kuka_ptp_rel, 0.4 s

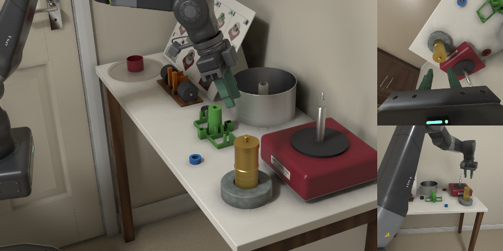R joints 23 43 51 -2 65 7, 674 -332 1040, 32 -16 -93, 48 88 1, 36. Torso joints 393. Base. Camera 387 -1557 1683, 13 86 -49, 98 -17 -5

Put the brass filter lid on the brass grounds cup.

END
